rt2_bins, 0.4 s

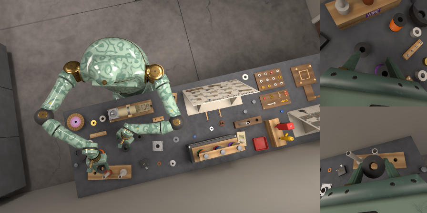R 670 -65 198, 66 15 -74, 22 -97 0, 57. L 512 27 83, 42 -32 -85, -61 -79 0, 74. Base. Camera 420 274 1405, -12 0 -99, -3 100 1

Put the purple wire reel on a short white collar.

0 128 128 128 128 128 128 147 80 120 126 128 127 105 84 128 128 128
